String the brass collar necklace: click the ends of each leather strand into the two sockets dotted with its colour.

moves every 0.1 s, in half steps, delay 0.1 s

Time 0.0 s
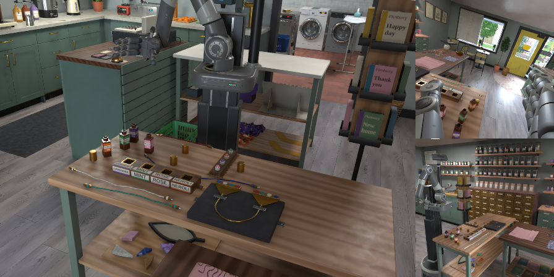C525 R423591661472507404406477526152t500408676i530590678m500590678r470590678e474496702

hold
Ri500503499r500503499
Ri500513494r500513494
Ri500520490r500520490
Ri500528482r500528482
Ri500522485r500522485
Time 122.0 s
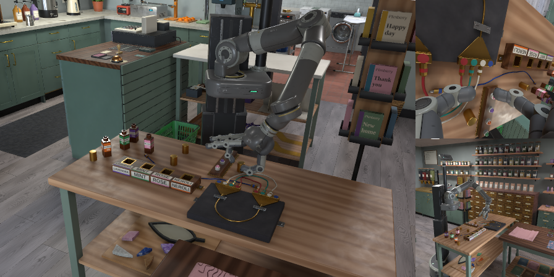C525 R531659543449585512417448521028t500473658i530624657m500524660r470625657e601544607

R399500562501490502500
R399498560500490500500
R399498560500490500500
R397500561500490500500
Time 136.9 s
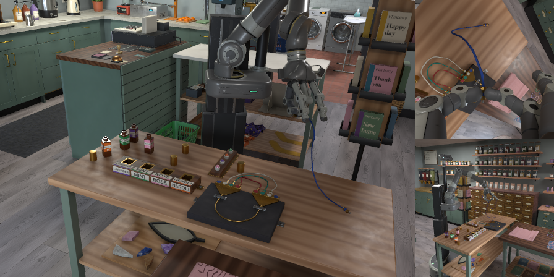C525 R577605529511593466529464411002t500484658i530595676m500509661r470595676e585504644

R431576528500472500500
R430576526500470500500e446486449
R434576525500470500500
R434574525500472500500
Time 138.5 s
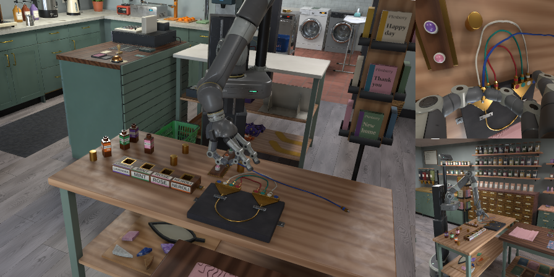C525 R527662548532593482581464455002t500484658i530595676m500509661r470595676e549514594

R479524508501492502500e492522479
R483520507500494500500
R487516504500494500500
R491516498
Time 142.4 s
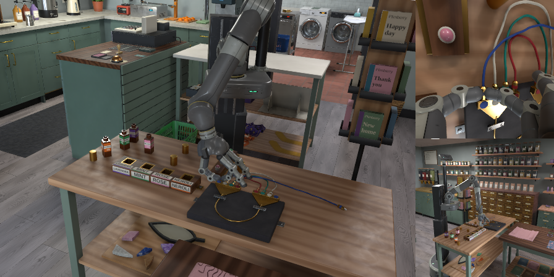C525 R521675542533593485585464462002t500484658i530595676m500509661r470595676e543528582

R500500500
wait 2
Rt500508495m500485491
Rt500499500m500499500
Rt500498500m500501500
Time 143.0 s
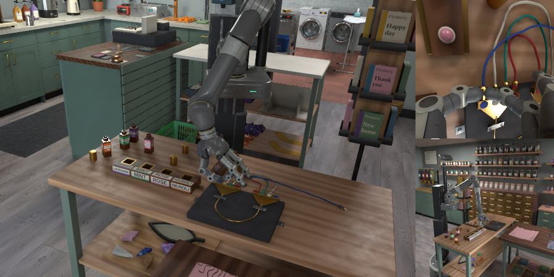C525 R521675542533593486585464462002t500484658i530595676m500509661r470595676e543528582

Rt500497500m500503500
Rt500496500m500504500
Rt500493500i500508496m500510499r500508496
Rt500496500i500516491m500508499r500517491
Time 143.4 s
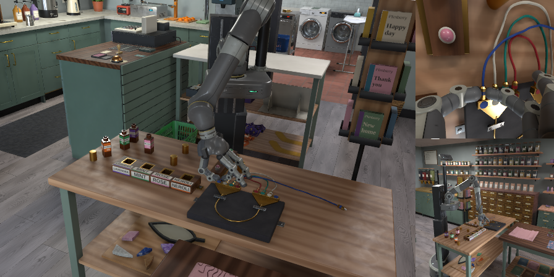C525 R521675542533593485585464462007t500481658i530595676m500511661r470595676e543528582

Rt500499500i500517491r500523486
Rt500502500i500516490m500502500r500519487
Ri500513490
R498496501i500511491m500499500r500508493
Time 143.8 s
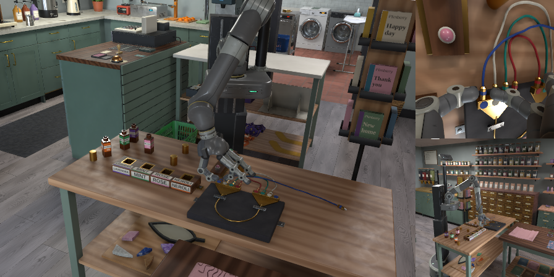C525 R522675542533593486585464462018t500478658i530612667m500519660r470616664e543528582

R497490503i500508493
R497482503500502500500t500498500m500502500
R497474503i500503498
R510468499500510500500r500501499
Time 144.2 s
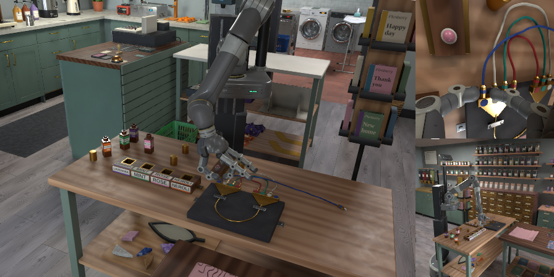C525 R521673542533593485585464462016t500479658i530623658m500519660r470624658e543526583

R534466495500524500500
R563470486501536502500
R588482481501546502500e585480542
R596494479503550503500e596492544
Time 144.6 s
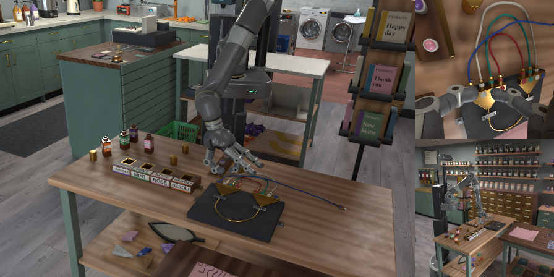C525 R528666541530593480578464448020t500477658i530625657m500521660r470624657e550520590

R590496479506548507500
R581496479509544508500
R576496481508540506500
R574498481507538504500
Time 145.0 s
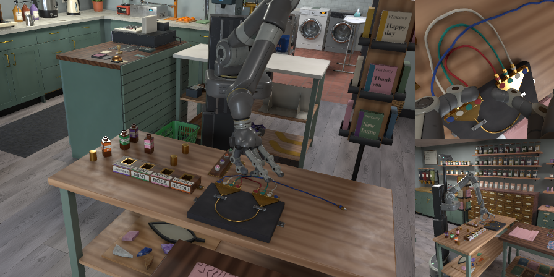C525 R547665536518595476555470422020t500477658i530625657m500521660r470624657e570519599

R573500479505540505500
R579500480503542503500e587536544
R586500480502544501500e590544547
R587500477500546500500e587552550
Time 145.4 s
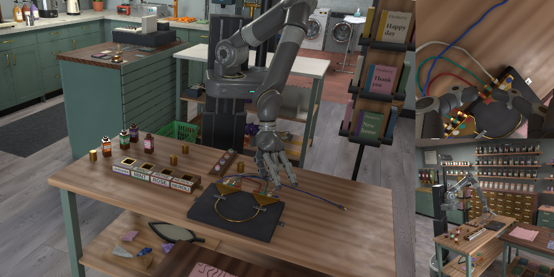C525 R564665532507597477530476408020t500477658i530625657m500521660r470624657e587524608

R587500477498548501500e584560553
R589500477498548501500e579570552
R593500476500550500500e572578548
R595506475499552498500e563588538
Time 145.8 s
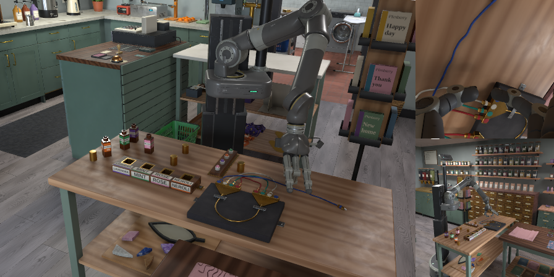C525 R583665527498597476496476403020t500477658i530625657m500521660r470624657e606538619

R595512475499552498500
R594520473503550497500
R594526473509550493500
R586530473510548491500
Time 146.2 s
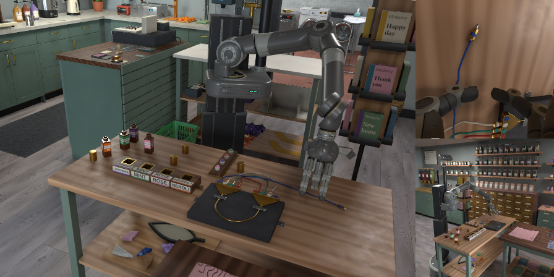C525 R604667522490597480459478412020t500477658i530625657m500521660r470625657e617557625

R578528476512544490500
R562522483510534491500e487550460
R538514487504522493500
R517506495501510496500
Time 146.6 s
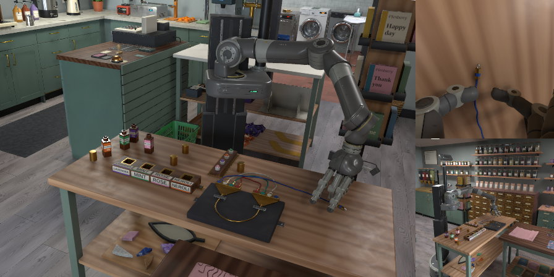C525 R621674518490599492431487428020t500477658i530625657m500521660r470625657e615572616

R506500498
hold
R500498500499500498500
hold
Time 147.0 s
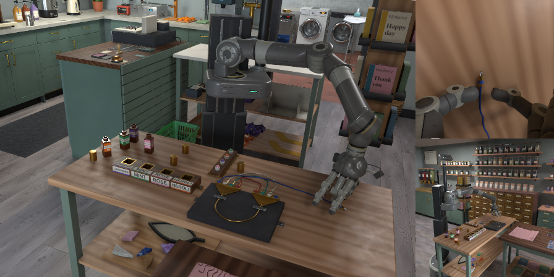C525 R624674517491599493428489432020t500477658i530625657m500521660r470625657e615574614

R500500500
R502512501
R505526503501500498500
R505530503
